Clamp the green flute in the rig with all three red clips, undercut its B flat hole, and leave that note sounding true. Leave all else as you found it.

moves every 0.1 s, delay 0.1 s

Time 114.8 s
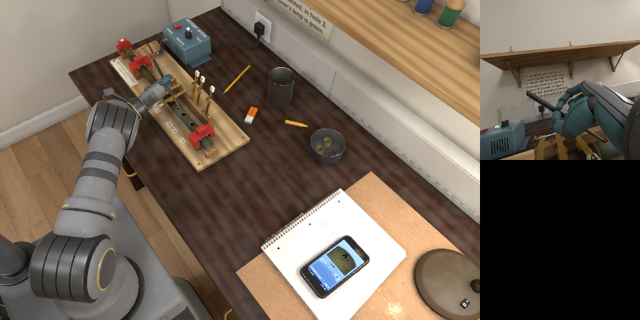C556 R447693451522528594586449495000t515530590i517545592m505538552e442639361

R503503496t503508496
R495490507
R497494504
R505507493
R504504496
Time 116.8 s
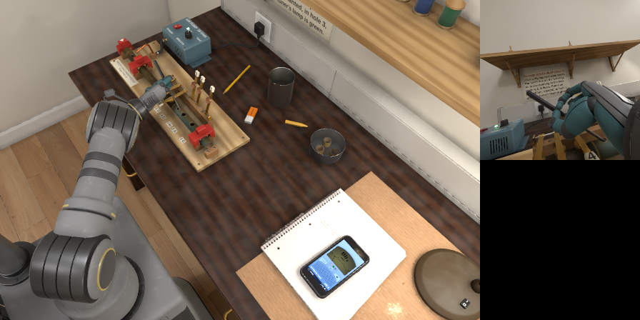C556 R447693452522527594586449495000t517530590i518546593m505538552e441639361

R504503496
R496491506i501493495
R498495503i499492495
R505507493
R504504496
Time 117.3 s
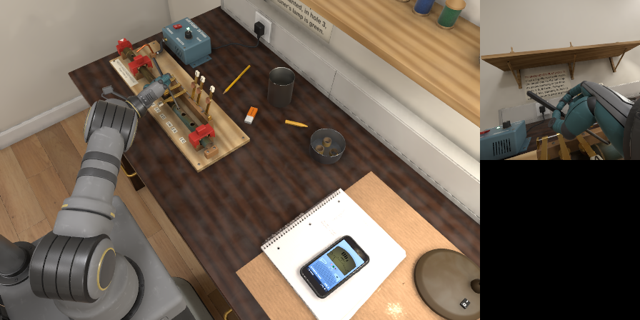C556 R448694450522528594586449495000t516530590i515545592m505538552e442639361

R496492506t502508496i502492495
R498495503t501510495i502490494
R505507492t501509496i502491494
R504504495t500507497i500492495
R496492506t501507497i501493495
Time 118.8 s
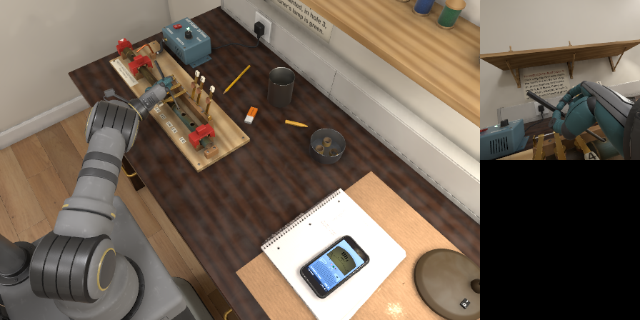C556 R447693452522527594586449495000t516530590i516546592m505538552e441639361

R504505495
R497492505
R495491506
R501499499
R506507493
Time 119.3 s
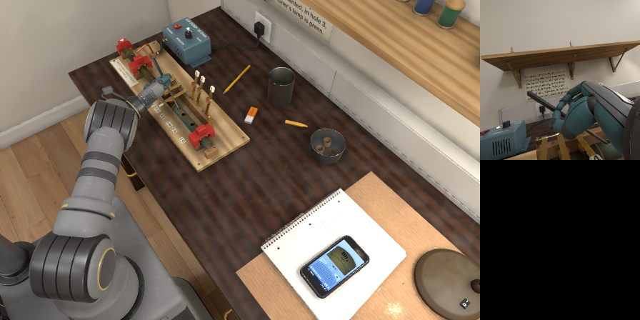C556 R447693451522527594586449495000t516530590i516546592m505538552e441639361

hold
hold
R501501498
hold
hold
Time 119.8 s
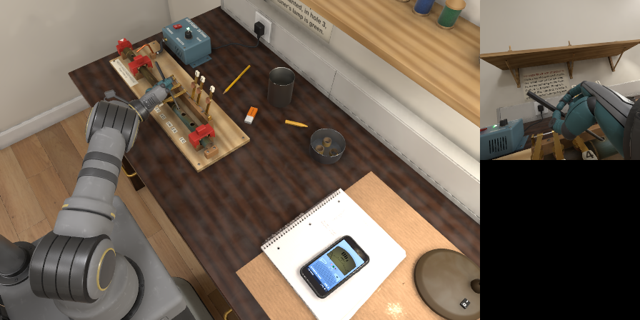C556 R448695450522528594586449495000t516530590i516546592m505538552e442639361

R496493505
R494489509
R500498501
R508509491
R504503496
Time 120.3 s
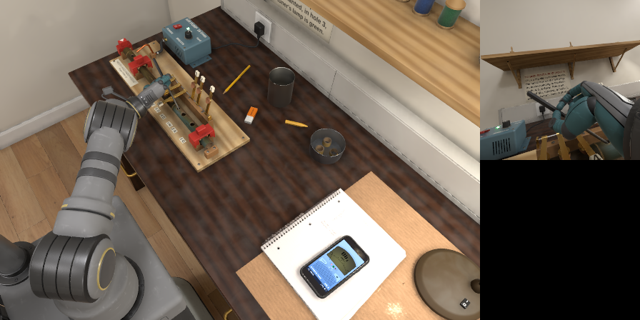C556 R447694451522527594586449495000t516530590i516546592m505538552e442639361

R495490507
R497494504i501492494
R505506493i501492495
R504504496
R496492506
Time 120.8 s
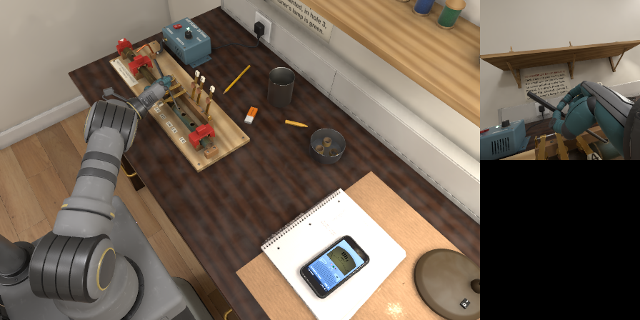C556 R448695450522528594586449495000t516530590i516546592m505538552e442639361

R498495503t501509496i502490494
R505507493t501508496i502491494
R504503496t501506497i502493495
R496492506
R498495503t501507496i501492494
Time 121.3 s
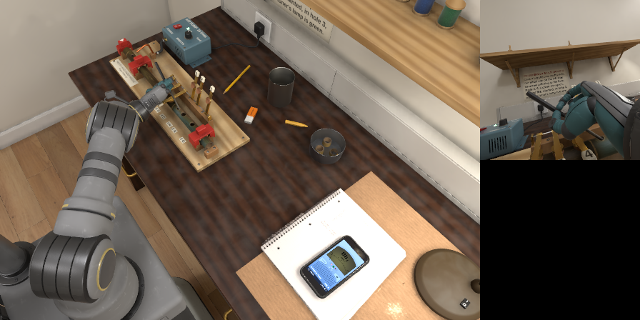C556 R447693451521527594586449495000t516530591i518545592m505538552e442639361

R505507493t500507497
R504503496t500508496
R496491506i499492495
R498495503
R505507493t501508496
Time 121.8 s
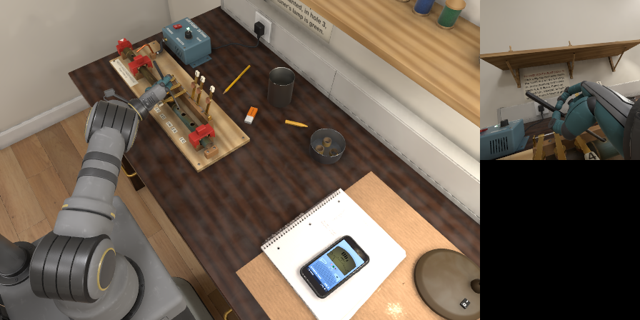C556 R447693452522527594586449495000t516529591i519545592m505538552e441639361

R504504496t501509495i499491494
R497492506t501508496i498492495
R498495503i499493495
R505507493t502509496i501493496
R503503496t502508496i501494496
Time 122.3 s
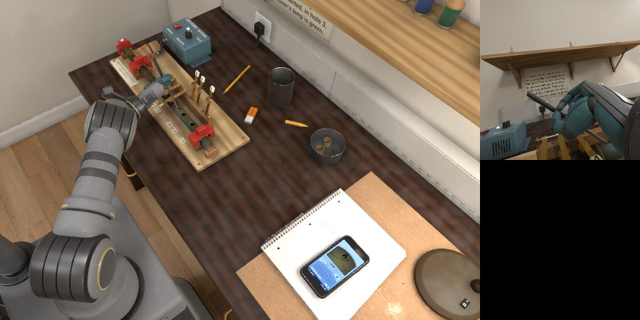C556 R447693451522527594586449495000t515529591i516545591m505538552e441639361

R496492506t502509495i502492495
R498495503t502510494i502491494
R505507492t502509496i502492495
R503504495t501507497i501493496
R496492506i501493496
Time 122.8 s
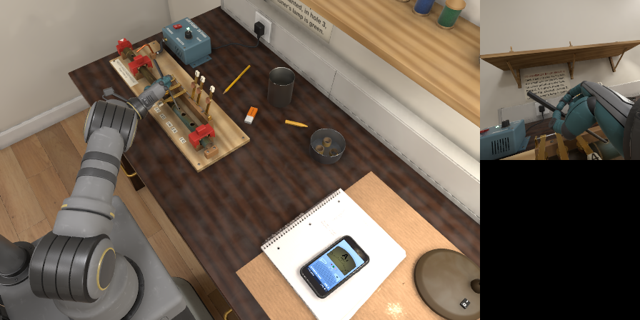C556 R448695450522528594586449495000t516530590i516545592m505538552e442639361

R498495503t501508496i501492495
R505507493t501507497i501493496
R504503496
R497491506
R498494503t502508496i502492495
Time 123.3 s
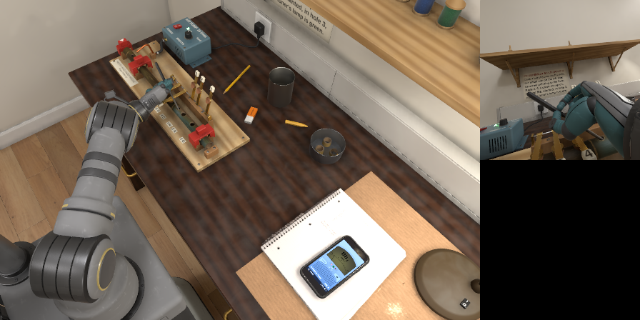C556 R447693451521527594586449495000t515530590i516545592m505538552e442639361

R505507493t501507497i501493496e506504500
R503504496
R496492506i501493495
R498495503i502492495
R505507493i501493496
